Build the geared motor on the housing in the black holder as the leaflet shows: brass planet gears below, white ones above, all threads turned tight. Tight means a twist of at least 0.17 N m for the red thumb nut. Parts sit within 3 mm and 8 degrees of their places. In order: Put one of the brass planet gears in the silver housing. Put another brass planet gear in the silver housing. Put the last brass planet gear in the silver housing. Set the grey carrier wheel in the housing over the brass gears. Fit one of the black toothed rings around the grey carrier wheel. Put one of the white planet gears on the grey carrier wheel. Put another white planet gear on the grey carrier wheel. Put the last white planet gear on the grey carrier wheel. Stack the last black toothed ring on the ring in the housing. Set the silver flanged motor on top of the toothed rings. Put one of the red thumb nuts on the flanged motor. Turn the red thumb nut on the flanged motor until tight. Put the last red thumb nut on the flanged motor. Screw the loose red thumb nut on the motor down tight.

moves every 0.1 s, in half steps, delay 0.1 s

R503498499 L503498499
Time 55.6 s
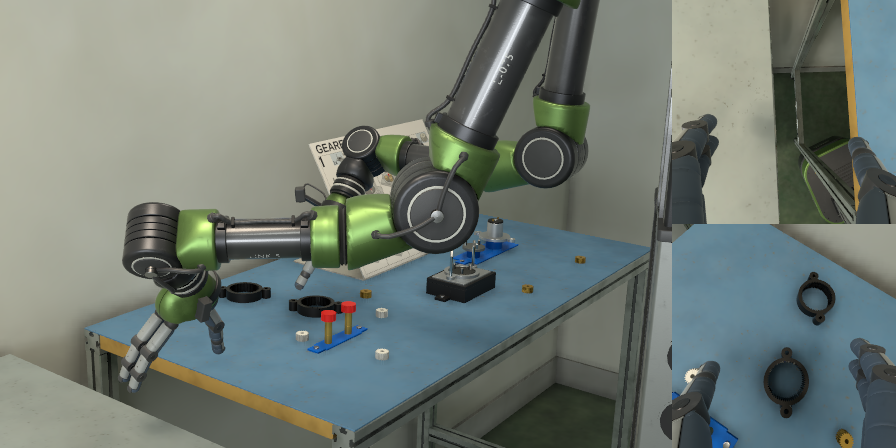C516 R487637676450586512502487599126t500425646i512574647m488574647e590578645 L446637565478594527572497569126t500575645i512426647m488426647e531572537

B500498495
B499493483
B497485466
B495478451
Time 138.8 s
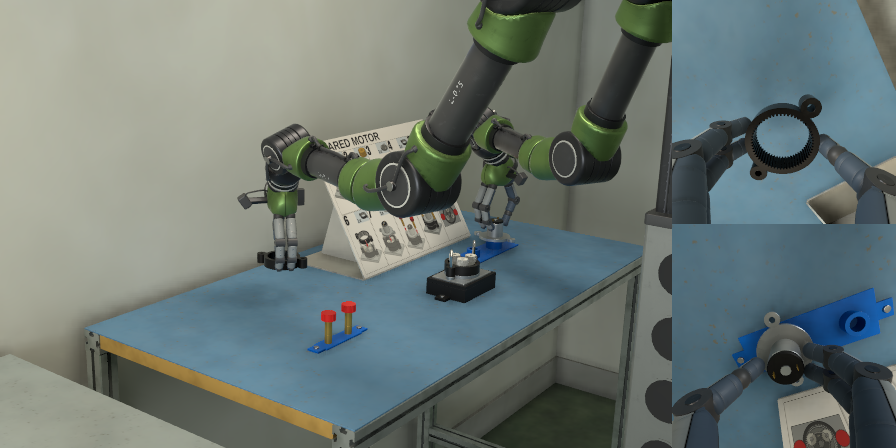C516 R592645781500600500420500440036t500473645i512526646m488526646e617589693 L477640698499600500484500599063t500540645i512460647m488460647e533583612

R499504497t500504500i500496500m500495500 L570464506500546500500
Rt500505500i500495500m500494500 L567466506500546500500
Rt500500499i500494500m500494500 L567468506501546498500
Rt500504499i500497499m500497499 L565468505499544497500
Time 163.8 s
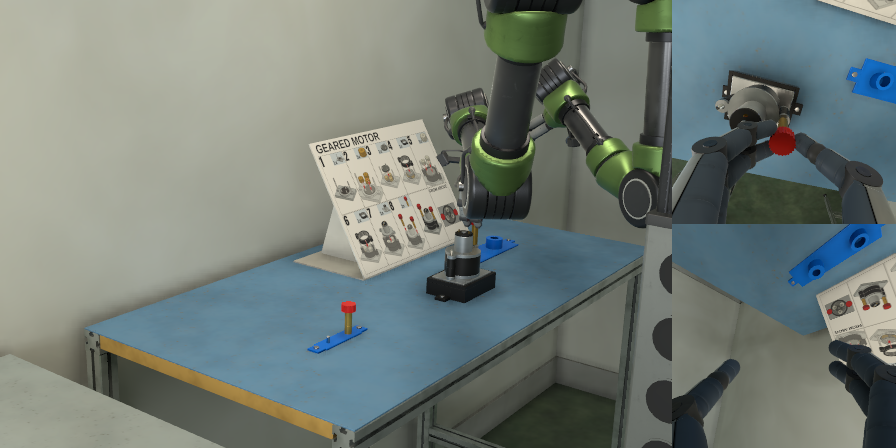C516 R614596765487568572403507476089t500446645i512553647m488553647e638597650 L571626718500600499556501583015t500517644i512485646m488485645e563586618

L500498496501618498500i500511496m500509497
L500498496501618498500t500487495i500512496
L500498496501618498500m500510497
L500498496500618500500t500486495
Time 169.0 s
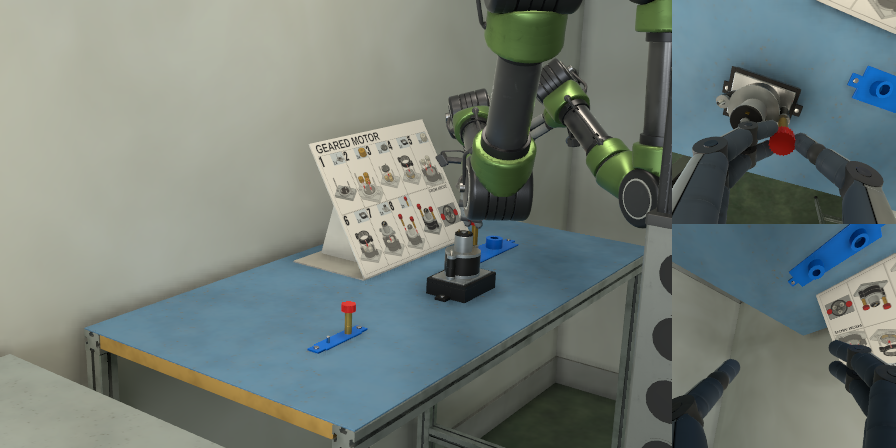C516 R615596765487568572403507476089t500446645i512553647m488553647e638597650 L571626718500600500549501587014t500517644i512486645m488485646e563586617

L502498497501618498500t500484493i500514495
L500498496501618498500i500513495m500514495
L500498496501618498500t500485494
L500498496501618498500m500513495
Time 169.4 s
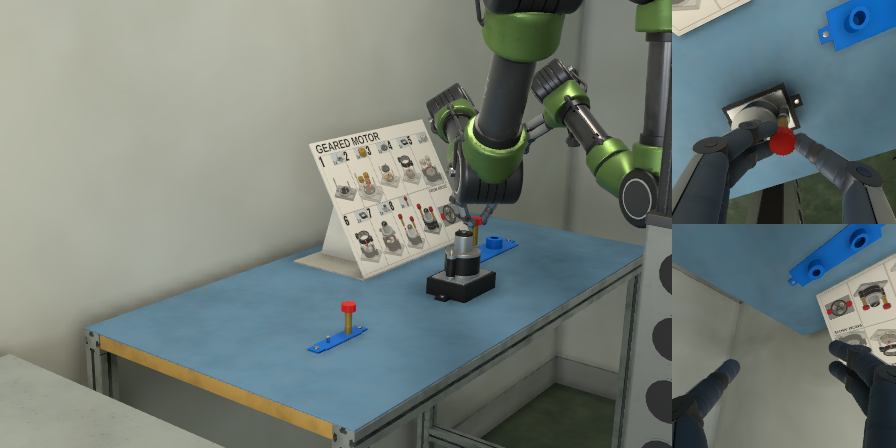C516 R615596765487568572403507476089t500446645i512553647m488553647e638597650 L571626718499600500594501534014t500517644i512486645m488485646e560582625

L500498496498618499500
L500498496498610499500t500489496i500510497m500510497
L500498496498574499500t500496499i500503499m500503499
L500498496501526498500t500501500i500499500m500499500
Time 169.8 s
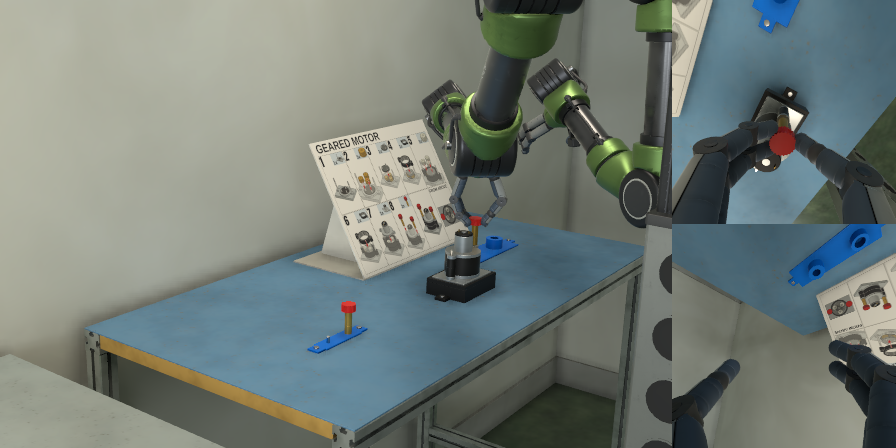C516 R615596765487568572403507476089t500446645i512553647m488553647e638597650 L571626718500600500594500466015t500517644i512485646m488484646e560573636

L500498496500466500500t500502500i500498500m500498500
L499498497500422500500
L499498497500394500500
L501498498500384500500
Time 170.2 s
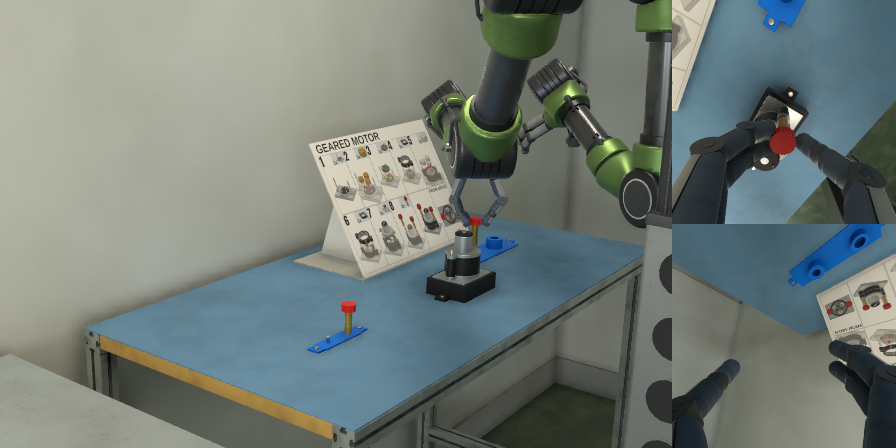C516 R615596764487568572403507476089t500446645i512553647m488553647e638597650 L571626718500600500599500486020t500520644i512483646m488482646e560574635

L501498498502382501500
L501498498502382501500
L501498498503382499500
L501498498501382498500
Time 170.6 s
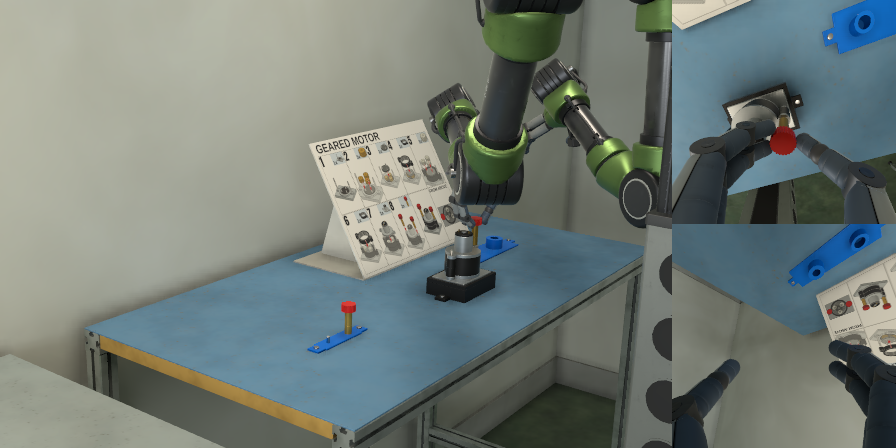C516 R615596764487568572403507476089t500446645i512553647m488553647e638597650 L571626718499600499584501555020t500520644i512483646m488482646e561582624

L501498498503382499500
L501498498502390501500t500503501i500501501m500502500
L501498498502426501500t500495499i500505499m500506499
L501498498500474500500t500485495i500511496m500512496
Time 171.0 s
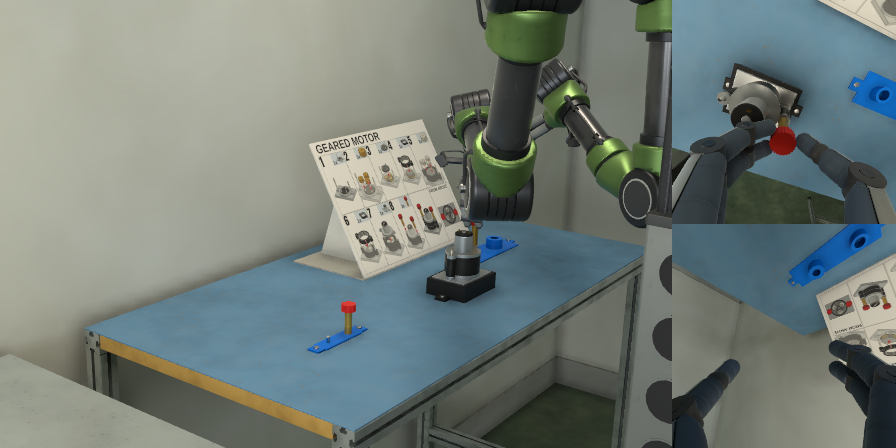C516 R615595764487568572403507476089t500446645i512553647m488553647e638597650 L571626718500600500530500595021t500521645i512483646m488483646e564587617

L502500497500534500500t500479491i500516493m500517493
L502500497500580500500t500482492
L502498497500606500500i500515494
L500498496501616498500t500484493m500515494
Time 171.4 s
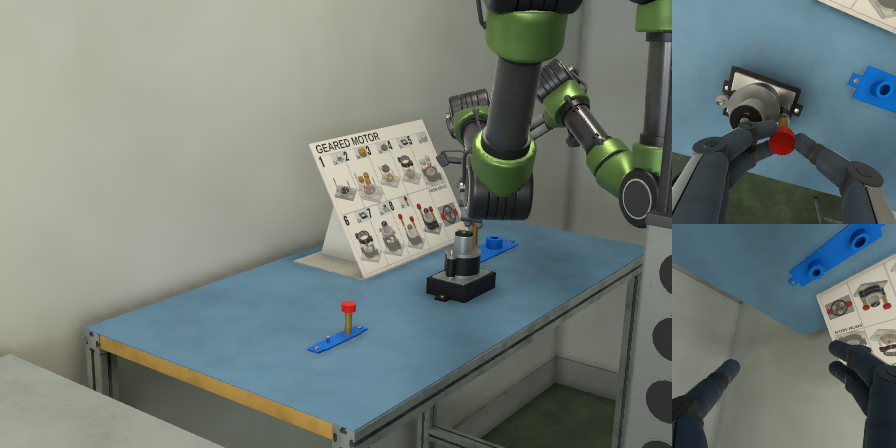C516 R615596765487568572403507476089t500446645i512553647m488553647e638597650 L571626718500600499549501587014t500517644i512486645m488485646e564586617

L500498496501618498500i500514495
L500498496501618498500m500514495
L500498496501618498500
L500498496501618498500
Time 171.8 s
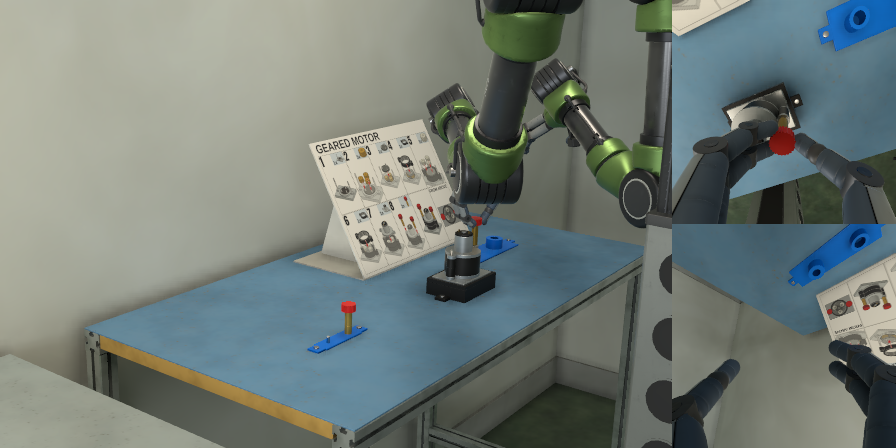C516 R615596765487568572403507476089t500446645i512553647m488553647e638597650 L571626718499600500594501534014t500517644i512486646m488485646e560582625

L500498496500618500500
L500498496500612500500t500485494i500513495m500513495
L500498496498578499500
hold
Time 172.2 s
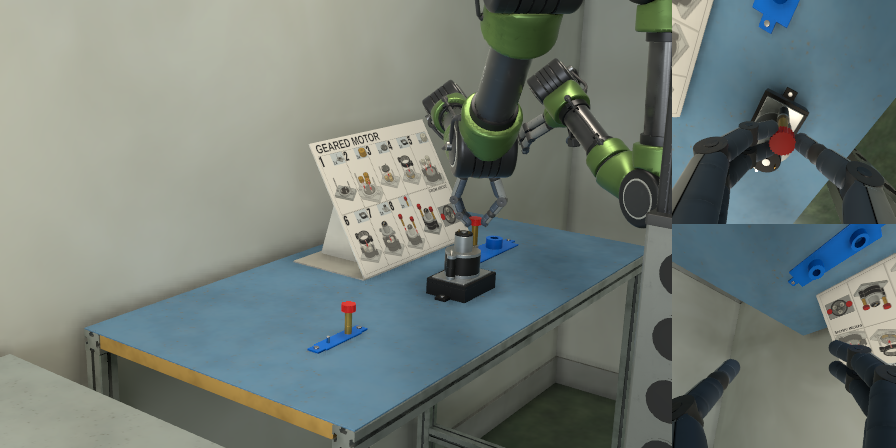C516 R615596765487568572403507476089t500446645i512553647m488553647e638597650 L571626718499600500594501466015t500517644i512486646m488485646e560574636

hold
L500498496500502500500
hold
hold
L500498496500496500500t500489496i500509497m500510497
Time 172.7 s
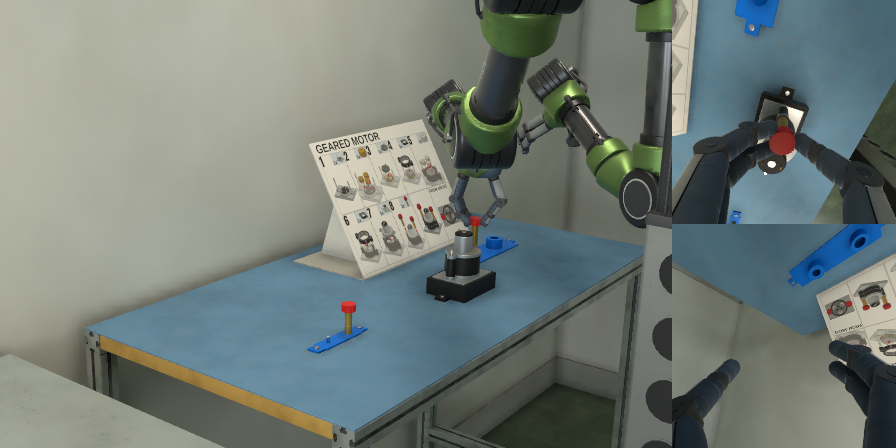C516 R615596765487568572403507476089t500446645i512553647m488553647e638597650 L571626718500600500590500457015t500517644i512486646m488485646e560571639

L500496496500486500500t500496499i500503499m500503499
L499498497500454500500t500501500i500499500m500499500
L499498497500418500500t500502500i500498500m500498500
L499498497500394500500
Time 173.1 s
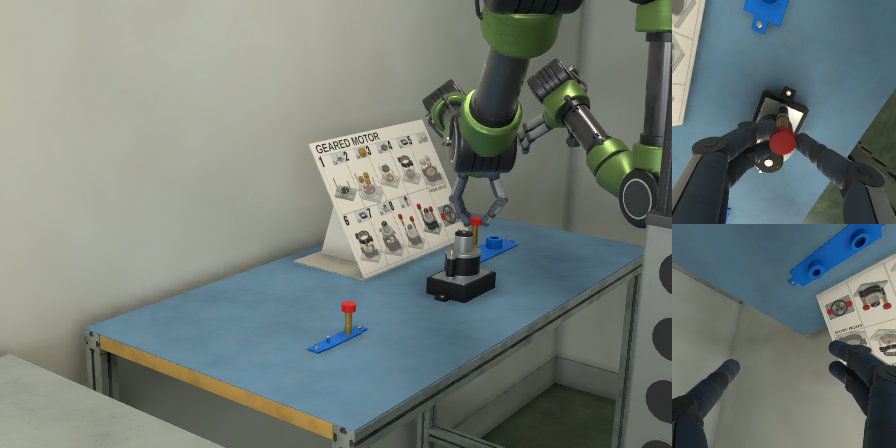C516 R615596765487568572403507476089t500446645i512553647m488553647e638597650 L571626718500600500596500471018t500519644i512484646m488483646e560572637

L501498498503384499500
L501498498503382499500
L501498498503382499500
L501498498500382500500
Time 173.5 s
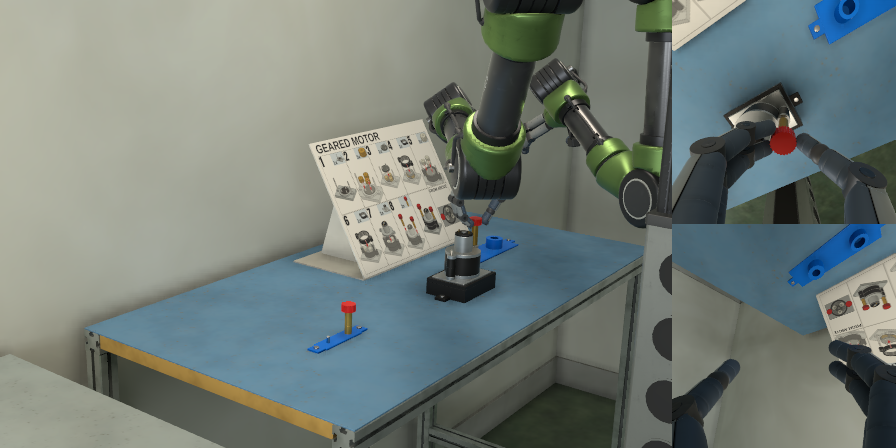C516 R615595764487568572403507476089t500446645i512553647m488553647e638597650 L571626718500600500592500539020t500520644i512483646m488483646e560580627

L501498498500384500500
L501498498500384500500
L501498498502390501500t500503501i500499500
L501498498503426499500t500494499i500505499m500506499
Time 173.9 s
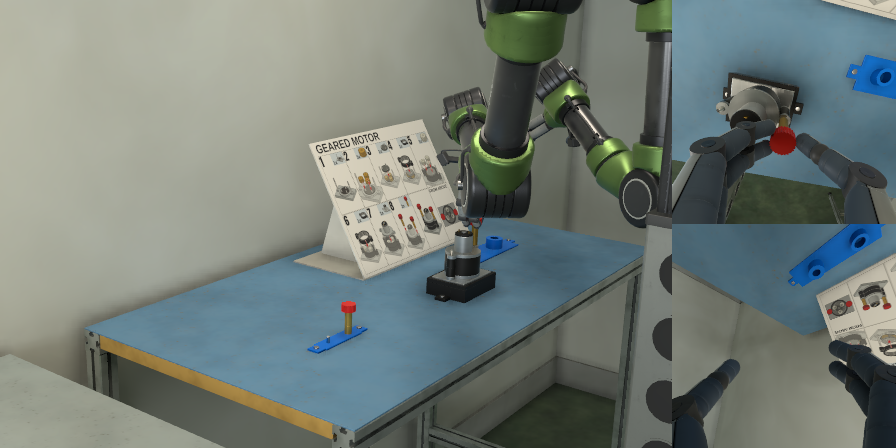C516 R615596765487568572403507476089t500446645i512553647m488553647e638597650 L571626718500600499545501589020t500520644i512483646m488482646e563586618

L501498498503472499500t500485495i500512496m500512496
L502500497500534500500t500479491i500517493m500517493
L502498497500578500500t500482492i500515494
L502498497500606500500i500515494m500516494
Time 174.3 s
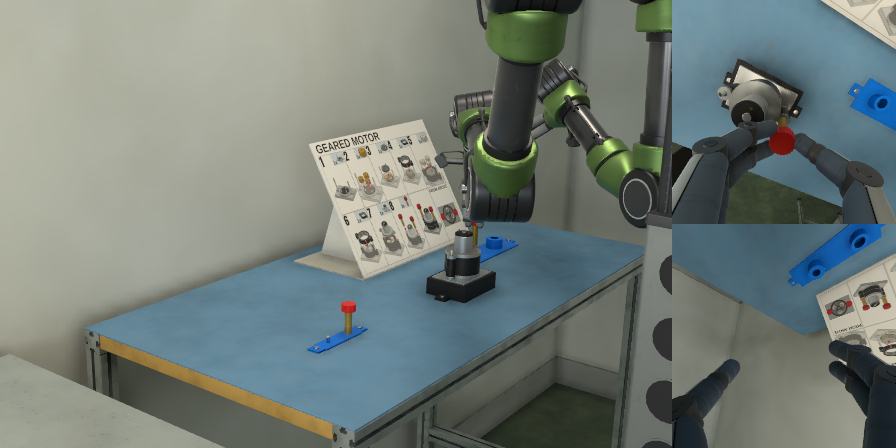C516 R615596764487568572403507476089t500446645i512553647m488553647e638597650 L571626718500600500535500594014t500517644i512486645m488485646e564587616

L502498497501616498500t500483493
L503498495501618498500i500514495m500515495
L500498496501618498500t500484493
L500498496501618498500
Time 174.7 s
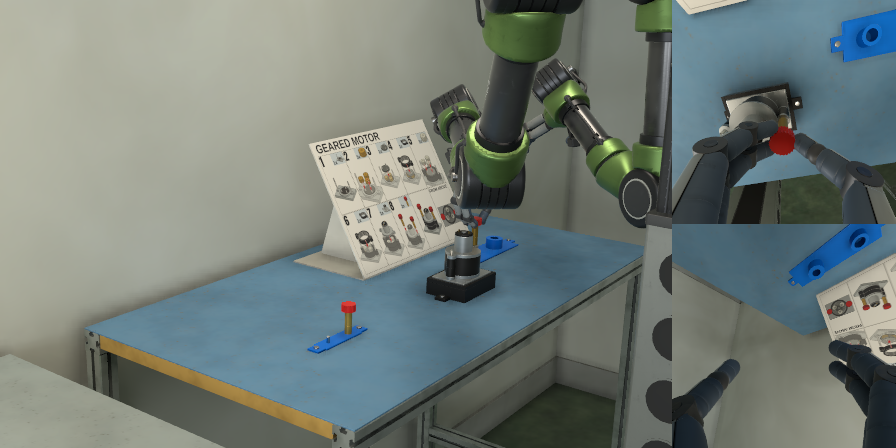C516 R615596765487568572403507476089t500446645i512553647m488553647e638597650 L571626718500600500586501550014t500517644i512486646m488485646e561583622

L500498496501618498500t500485494i500513495m500514495
L500498496501618498500m500513495
L500498496500612500500t500489496i500509497m500510496
L500498496500574500500t500496499i500503499m500503499
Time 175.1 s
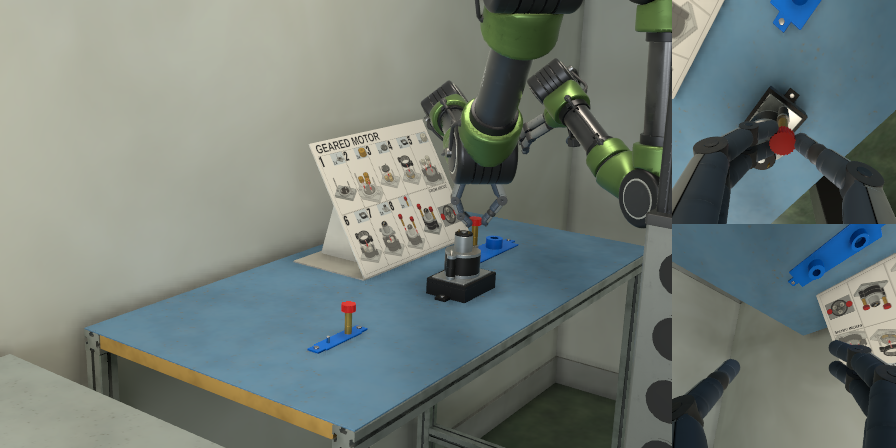C516 R615596765487568572403507476089t500446645i512553647m488553647e638597650 L571626718500600500598500481014t500517644i512486646m488485646e559576633

L500498496498526499500t500501500i500499500m500499500
L499498497500466500500t500502500i500498500m500498500
L499498497500422500500
L499498497500394500500
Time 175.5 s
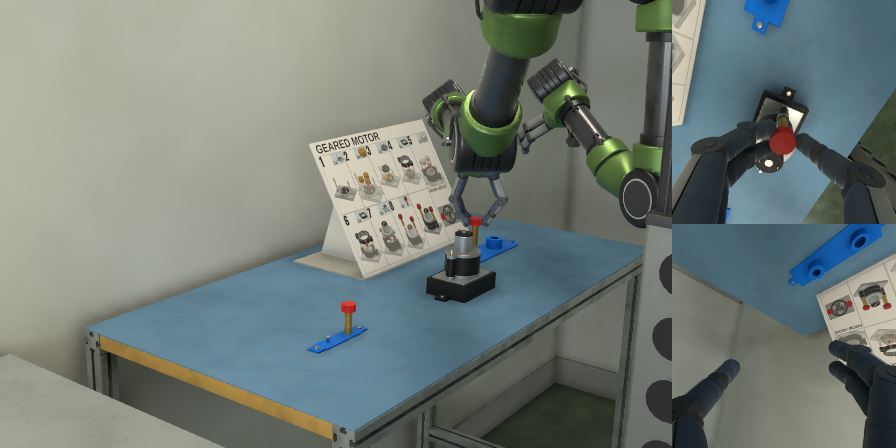C516 R615596765487568572403507476089t500446645i512553647m488553647e638597650 L571626718500600500596500471019t500520644i512484646m488483646e560572637

L501498498501384498500
L501498498500382500500
L501500498502382501500
L501498498502382501500t500499499
